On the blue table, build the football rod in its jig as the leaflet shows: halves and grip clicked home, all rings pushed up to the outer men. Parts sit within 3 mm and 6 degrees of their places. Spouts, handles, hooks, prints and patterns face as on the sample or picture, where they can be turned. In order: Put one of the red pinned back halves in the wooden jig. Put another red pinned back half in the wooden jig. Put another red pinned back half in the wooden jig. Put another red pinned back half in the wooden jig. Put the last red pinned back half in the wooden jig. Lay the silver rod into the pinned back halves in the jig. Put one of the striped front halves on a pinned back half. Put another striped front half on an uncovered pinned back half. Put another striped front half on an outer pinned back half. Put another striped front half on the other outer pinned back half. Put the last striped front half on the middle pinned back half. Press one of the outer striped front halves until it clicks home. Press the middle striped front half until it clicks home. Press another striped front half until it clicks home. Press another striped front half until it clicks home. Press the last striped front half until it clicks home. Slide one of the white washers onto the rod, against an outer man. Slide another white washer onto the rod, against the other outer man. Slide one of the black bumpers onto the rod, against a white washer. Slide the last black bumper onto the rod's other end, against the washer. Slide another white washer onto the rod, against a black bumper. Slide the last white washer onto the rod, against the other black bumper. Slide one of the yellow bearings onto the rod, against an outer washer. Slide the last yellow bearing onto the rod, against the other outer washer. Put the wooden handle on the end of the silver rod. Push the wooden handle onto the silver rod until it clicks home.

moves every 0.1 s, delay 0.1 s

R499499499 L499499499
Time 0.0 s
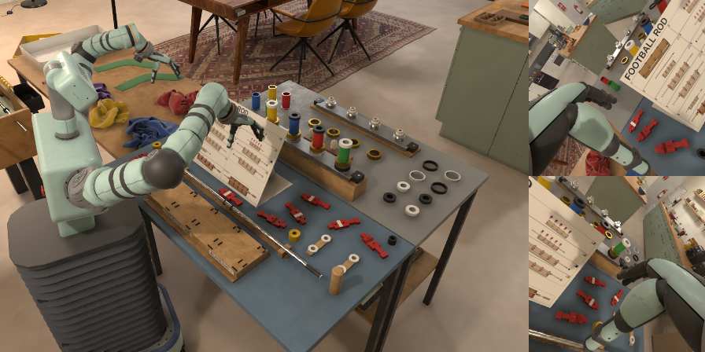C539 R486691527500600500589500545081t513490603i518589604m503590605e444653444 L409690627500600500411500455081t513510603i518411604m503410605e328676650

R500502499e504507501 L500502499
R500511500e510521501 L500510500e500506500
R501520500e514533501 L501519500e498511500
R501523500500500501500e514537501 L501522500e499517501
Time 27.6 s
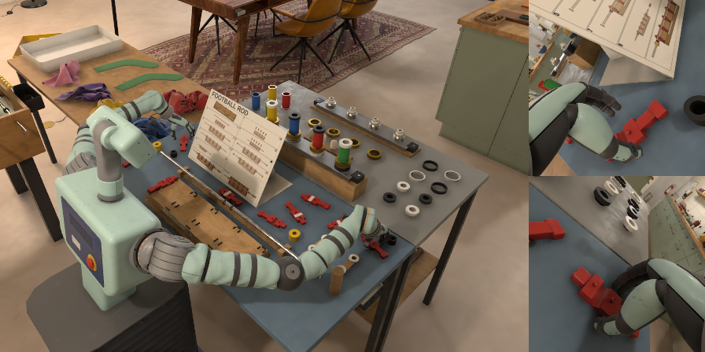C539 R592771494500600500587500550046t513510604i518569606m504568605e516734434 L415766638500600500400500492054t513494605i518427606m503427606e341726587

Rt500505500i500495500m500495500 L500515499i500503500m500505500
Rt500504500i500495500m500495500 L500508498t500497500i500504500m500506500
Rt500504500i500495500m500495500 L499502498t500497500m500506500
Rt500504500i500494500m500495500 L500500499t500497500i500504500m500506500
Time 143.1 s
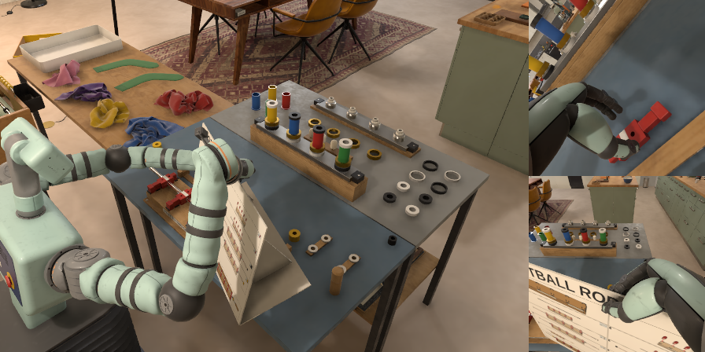C539 R481660448460575553590521539000t513531604i519542605m504543604e458686382 L471764553500600500427500431043t513488604i518433605m503433605e378720543

L497507499
Rt502512496i498492497m500497499 L497508500
L498509500
L498511499
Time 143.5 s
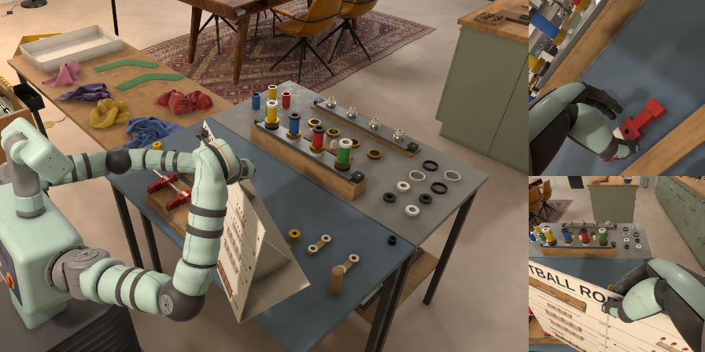C539 R481660448460575553590521539000t513531604i519543605m504543604e458686382 L471767552500600500428500431043t513488604i518433605m503433605e378722542

L498508499
L498503500
hold
hold
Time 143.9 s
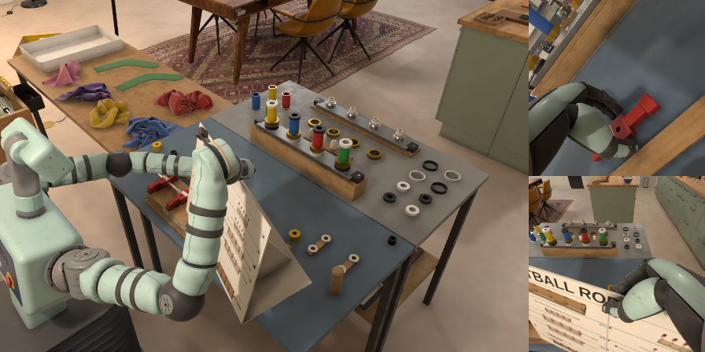C539 R481660448460575553590521539000t513532604i518542606m503543604e458686382 L471771552500600500428500431042t513488604i518433605m503433605e379724541

hold
Lt500494500i500505500m500505500
hold
Li500505500
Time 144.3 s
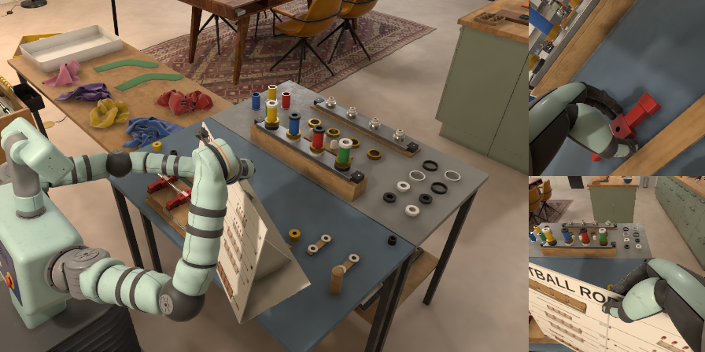C539 R481660448460575553590521539000t513532604i518543606m503543604e458686382 L471771552500600500428500431041t513487604i518434605m503434605e379724541

Lt500496500i500505500m500505500
Lt500496500i500505500
Lt500499500i500505500m500504500
Lt500498500i500502500m501500500
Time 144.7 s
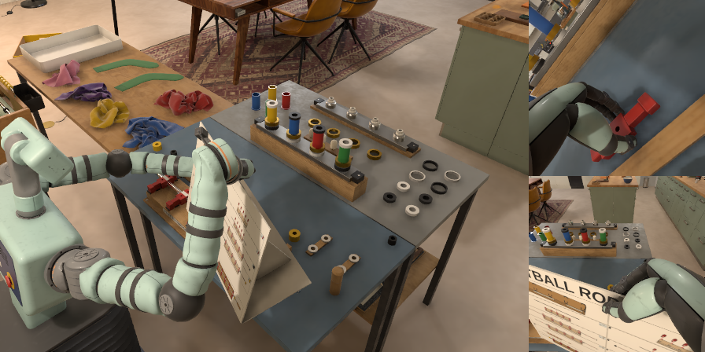C539 R481660448460575553590521539000t513532604i518542606m503543604e458686382 L471771552500600500428500431030t513482605i518440606m503440605e378724541

Lt500494499i500503499m500501500
Lt501489497i500505498m500502499
Rm500496497 Lt501488497i500506498
Li500508499m500504499
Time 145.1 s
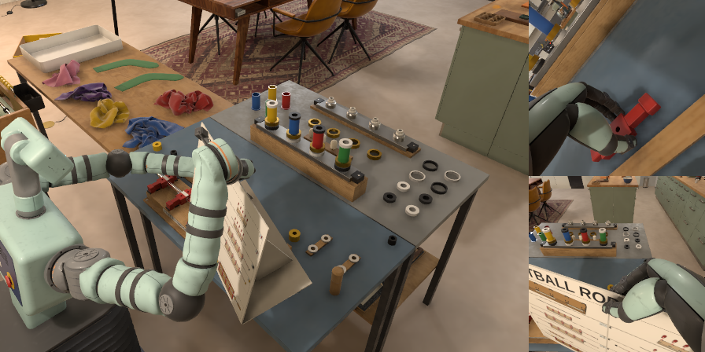C539 R481660448460575553590521539000t513532604i518542606m503543604e458686382 L471771552500600500428500431029t513481604i518441605m503440605e378724541

Li500508499
hold
hold
L497487500
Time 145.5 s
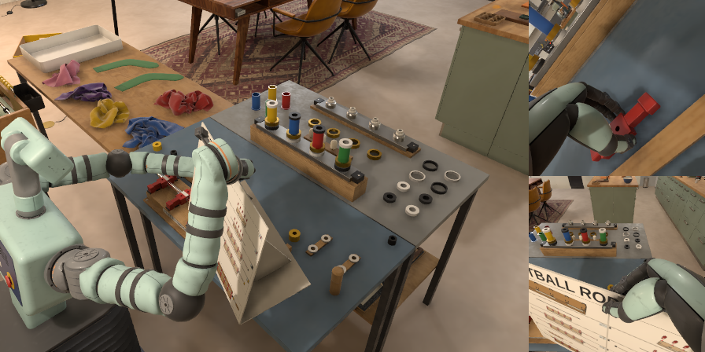C539 R481660448460575553590521539000t513532604i518542606m503543604e458686382 L471771552500600500428500431028t513481604i518441606m503440605e378724541

L497475500
L497462500
L497453499e502475501
L494449499500501500500
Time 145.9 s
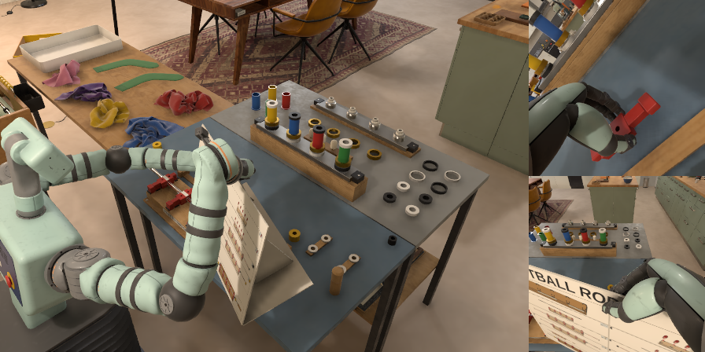C539 R481660448460575553590521539000t513532604i518542606m503543603e458686382 L471762552500600500428500431028t513481604i518441606m503440605e378720543

L488448500500503500500
L479451501500506500500
L470455503500509500500
L461465504500511500500
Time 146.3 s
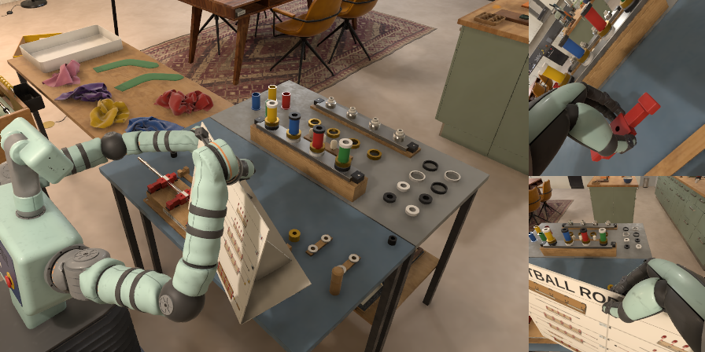C539 R481660448460575553590521539000t513532604i518542606m503543603e458686382 L466740552500600500425500434028t513481604i518441606m503440605e375710549

L453475504500514501500
L448485504499516501500
L446493504499516501500
L446499504499517501500
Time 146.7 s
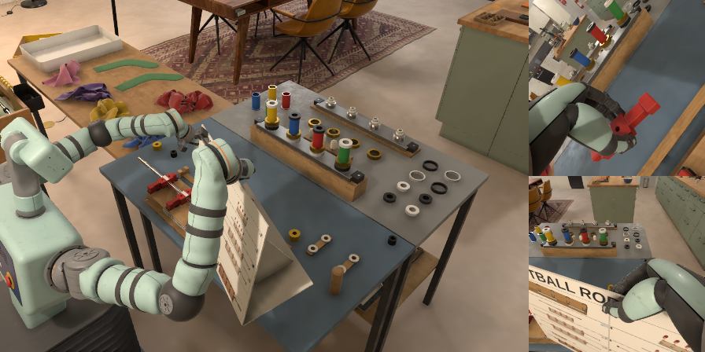C539 R481660448460575553590521539000t513532604i518542606m503543603e458686382 L448729554501600500413501451028t513481604i518441606m503440605e358708564

L446501503499517501500
L446502504499517501500
L445502504499517501500
L445502504500517501500
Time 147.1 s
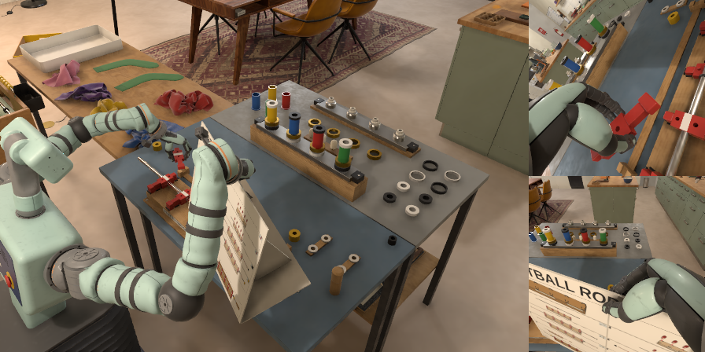C539 R481660448459575553590521539000t513532604i518542606m503543603e458686382 L425729556501600500403501474028t513481604i518441606m503440605e336712574

L446502504500518501500
L446502504499518501500
L445502504499517501500
L446502504499517501500
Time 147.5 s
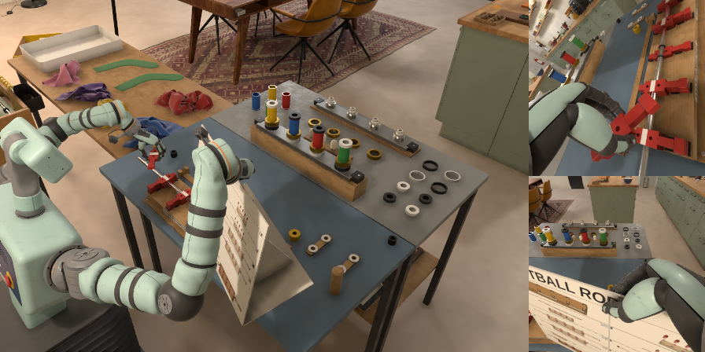C539 R481660448460575553590521539000t513532604i518542606m503543603e458686382 L401731558501600501400501500028t513481604i518441606m503440605e312715577

L446502504499517501500
L448502504499516501500
L452502504499514501500e456496484
L463501502500511501500e468496486
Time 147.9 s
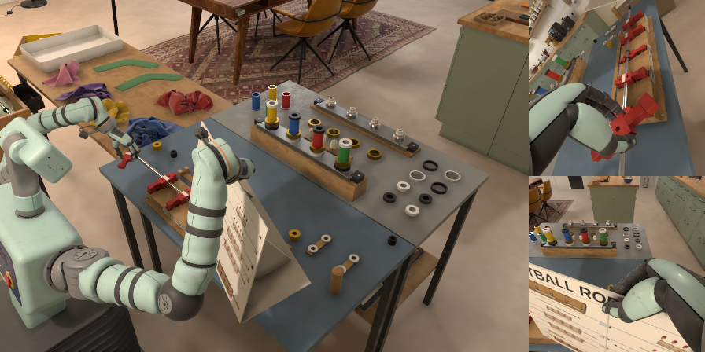C539 R481660448460575553590521539000t513532604i518542606m503543603e458686382 L376732560501600500404501527028t513481604i518441606m503440605e283713571

L475501502500508501500
L486500501
hold
hold
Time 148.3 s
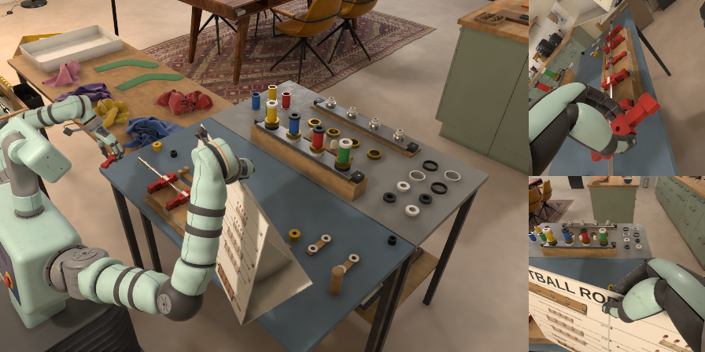C539 R481660448460575553590521539000t513532604i518542606m503543603e458686382 L367732560500600500407500537028t513481604i518441606m503440605e277712568

hold
Rt502512496i499491497m501497499
hold
B502502500
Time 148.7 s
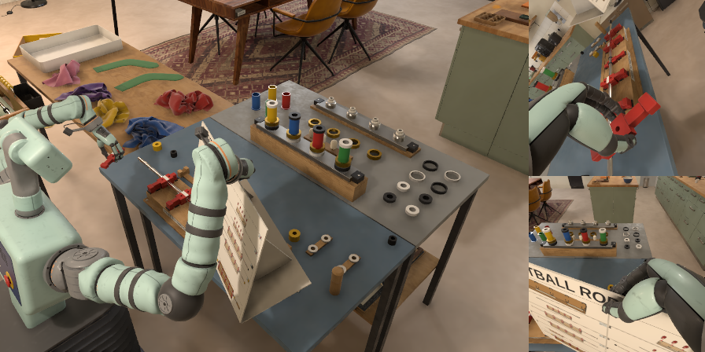C539 R481660448460575553590521539000t513532604i518542606m503543604e458686382 L367733561500600500407500536028t513481604i518441606m503440605e277711568

B509507500
B518514499
B528521499
B536528500
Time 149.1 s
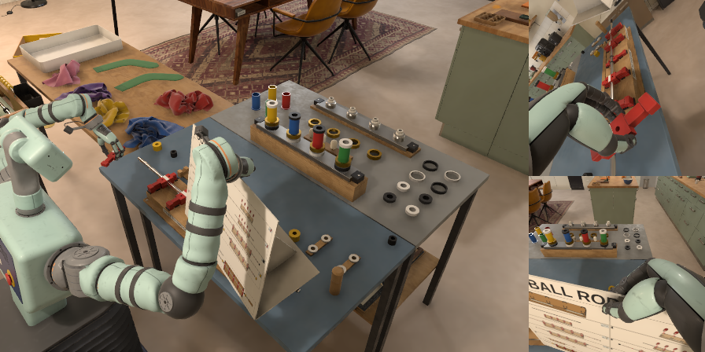C539 R482660451460575553590521539000t512531605i518541605m504543604e459686387 L368732564500600501407500536028t513481604i518441606m503440605e278712573

B542533500
B546537499
B549539499
B550539499
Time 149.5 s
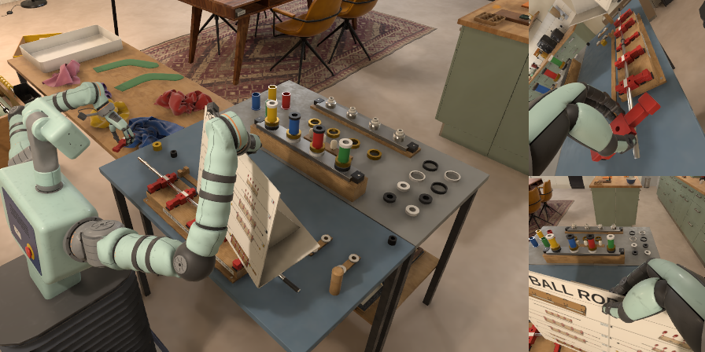C539 R486660479460575553590521539000t512531605i518541605m504543604e463686416 L372733592500600500407500537028t513481604i518441606m503440605e283712602

Lt502490498i499508498m500505498 B548538499
B545536500
B540532500
B534526499
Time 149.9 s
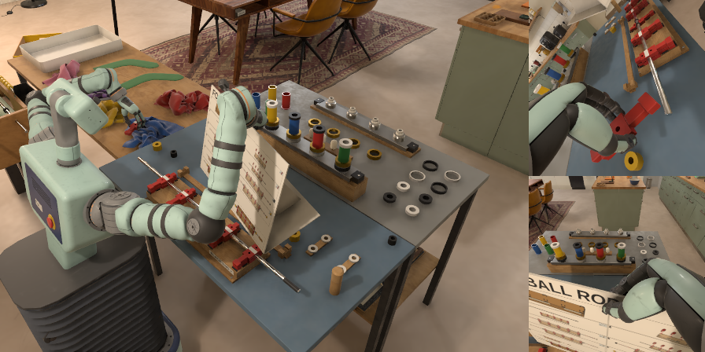C539 R489660502460575553590521539000t512531605i518541605m504543604e466686436 L376733615500600500407500537028t514481604i518441605m503441605e286711622

B526520499
B517513500
B507506500
Rt504513495i499493497
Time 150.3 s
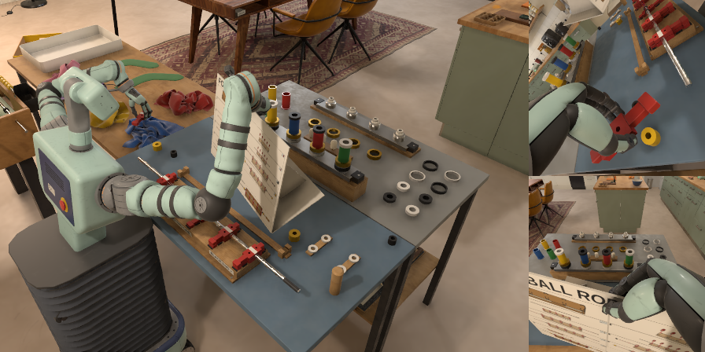C539 R491660518460575552590521539000t512531605i518541605m504543604e468686450 L378733630500600500407500537028t514481604i517441605m503441605e288711637

Lt500489498m500503499
hold
hold
hold
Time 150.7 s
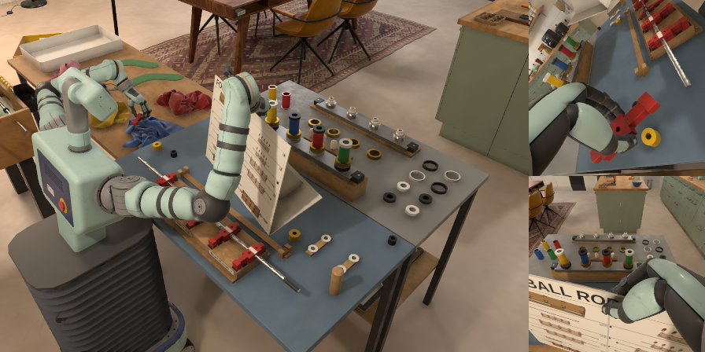C539 R491660515460575553590521539000t512530604i519540605m504543604e468686451 L378732629500600500407500537028t514481604i517441605m503441605e288711637

hold
hold
hold
hold
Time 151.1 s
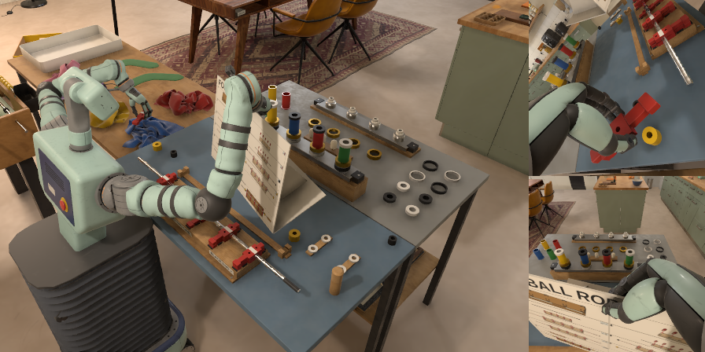C539 R492660517460575553590521539000t512530604i519540605m504543604e468686451 L378733630500600500407500537028t514481604i517441605m503441605e288711638

R496503509500499500500
R493509522500497500500 Lt499489498
R490516533500495500500
R487520541500494500500
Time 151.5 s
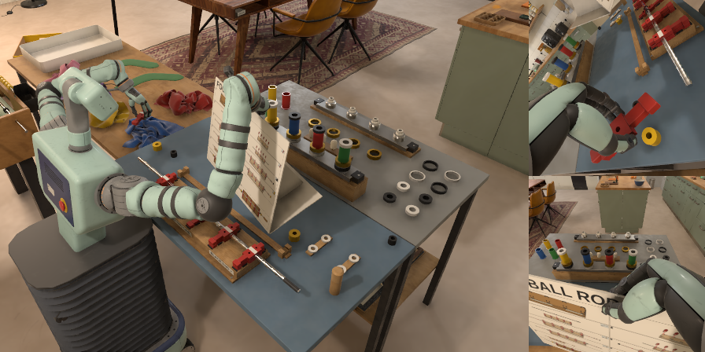C539 R490662521459575552589521540000t512530605i519540605m504543604e470687452 L378732630500600500407500537028t513481604i517441605m503441605e288711638

R485521545500494500500e516517527
R484522546501493500500e517519532
R484522547501493500500e515520535
R484522547501493500500
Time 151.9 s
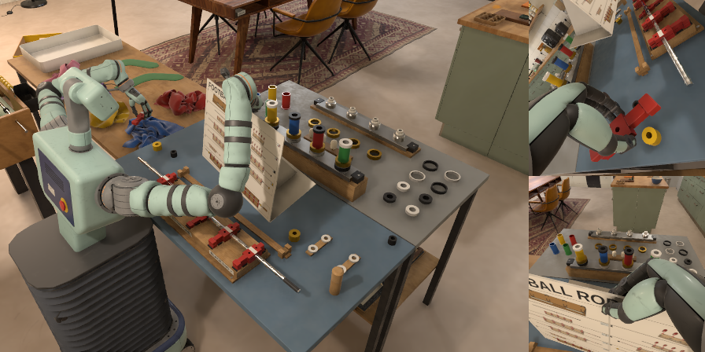C539 R484673541454575547585521549000t513530604i519540605m504543604e476694463 L378733630500600500407500537028t512481604i517441605m503441605e288711638

R485523547500493500500
R485522546500493500500
R485522546501494500500
R485522546501494500500e503521543
